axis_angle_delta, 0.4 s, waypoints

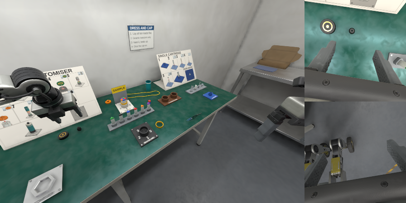R 332 -329 203, 0 0 -100, 0 -100 0, 110. L 397 405 133, 27 20 -94, 59 -81 0, 69. Base. Head 7 37. Camera 127 10 451, 80 10 -60, 12 -99 0

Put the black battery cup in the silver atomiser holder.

right position: 0.0 0.0 0.0
left position: -0.1 0.1 0.0
base: 0.0 0.0 13.2
